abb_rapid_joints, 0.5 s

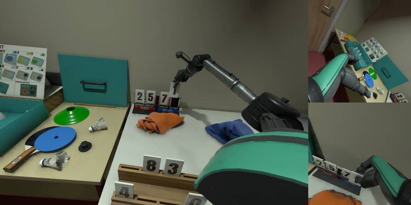R joints 55 81 -31 69 74 -61 36, 542 -647 237, 26 23 -94, 70 -71 2, 2, tips 15 37 124, 24 53 126, 6 54 125, -10 41 59, -21 41 53. L joints 13 25 44 123 77 -82 57, 454 356 319, 42 -88 -22, -89 -45 10, 96, tips 15 12 123, 21 -106 124, 4 -106 125, -13 -107 122, -28 -104 102. Torso joints 245. Base. Head -42 26. Camera 124 -62 520, 61 -61 -51, -67 -74 8
T_ROB_R: MoveAbsJ [55.1,80.5,-30.6,68.8,73.7,-61.5,35.9], vmax, fine, tool0;
T_ROB_R: g_MoveTo 1.5;
T_ROB_R: Set_thumb [14.8,36.8,124.4];
T_ROB_R: Set_index [23.6,53.0,125.8];
T_ROB_R: Set_middle [6.4,53.5,125.4];
T_ROB_R: Set_ring [-9.8,40.9,59.0];
T_ROB_R: Set_little [-21.5,41.0,53.2];
T_ROB_L: MoveAbsJ [13.2,25.4,44.4,123.0,77.4,-82.5,56.5], vmax, fine, tool0;
T_ROB_L: g_MoveTo 96.0;
T_ROB_L: Set_thumb [15.0,12.0,123.1];
T_ROB_L: Set_index [21.1,-105.6,124.2];
T_ROB_L: Set_middle [4.0,-106.2,125.3];
T_ROB_L: Set_ring [-12.6,-106.9,121.5];
T_ROB_L: Set_little [-28.1,-104.4,102.2];
Set_torso [244.6];
Set_base [0.0,0.0,0.0];
Set_head [-42.4,25.7];

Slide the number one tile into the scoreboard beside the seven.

T_ROB_R: MoveAbsJ [61.4,75.6,-34.0,57.5,71.6,-59.6,29.2], vmax, fine, tool0;
T_ROB_R: g_MoveTo 0.0;
T_ROB_R: Set_thumb [15.7,42.4,122.9];
T_ROB_R: Set_index [23.3,50.2,124.0];
T_ROB_R: Set_middle [6.0,51.4,124.0];
T_ROB_R: Set_ring [-9.9,41.0,58.8];
T_ROB_R: Set_little [-21.1,41.0,53.1];
Set_base [0.1,0.0,0.0];
